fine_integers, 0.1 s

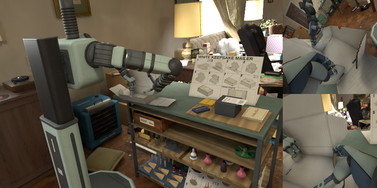R 517 -63 799, -8 83 -55, 99 0 -15, 81, tips 13 -23 96, 18 102 96, 3 103 97, -11 103 95. L 533 138 772, 7 2 -100, -11 99 1, 0, tips 15 -31 104, 20 -42 104, 5 -40 104, -10 -37 101. Base. Camera -503 -949 1283, 68 65 -35, 66 -74 -9
51682,-6271,79943,-16512,-15270,-7328,8060,1265,-2328,9565,1816,10211,9558,319,10291,9691,-1071,10252,9452,53342,13774,77218,-1698,30673,173,0,1478,-3082,10354,2026,-4158,10388,460,-3953,10422,-983,-3742,10104,0,0,0

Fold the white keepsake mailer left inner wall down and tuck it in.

51753,-6122,79829,-16613,-15596,-6998,8060,1202,-2343,9582,1812,10215,9553,345,10293,9663,-1066,10256,9447,53352,13777,77183,-1696,30654,151,0,1598,-5454,9210,1628,-3064,9852,411,-3158,9927,-918,-3472,9940,5,4,2
